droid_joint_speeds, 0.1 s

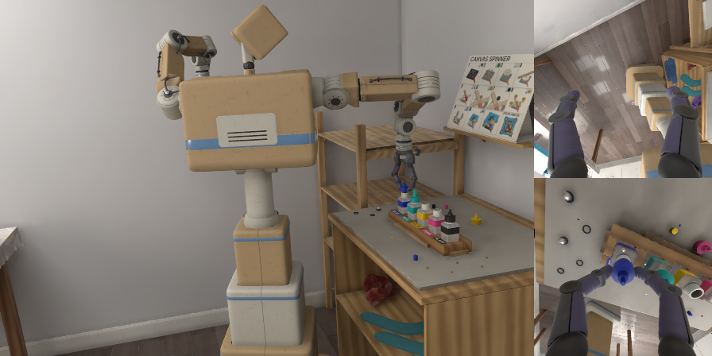R joints 35 91 -59 110 -66 -7 -112, 222 -527 146, 0 0 -100, -77 -64 0, 28, tips 0 -22 145, 0 22 146. L joints 138 13 -142 72 -72 55 -134, 455 280 450, 0 0 -100, 0 -100 0, 126, tips 0 75 146, 0 -74 147. Torso joints 627. Base. Camera -1634 -292 679, 96 15 -24, 14 -99 -8

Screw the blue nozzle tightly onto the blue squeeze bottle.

[-0.01, 0.00, -0.02, -0.07, 0.03, 0.02, -0.06, 0.90, 0.000, 0.000, 0.000, 0.000, 0.000, 0.000, 0.00, 0.00, 0.00, 0.01, 0.00, 0.00, 0.00, 0.00, 0.000, 0.000, 0.000, 0.000, 0.000, 0.000, 0.000, 0.000, 0.000, 0.00]
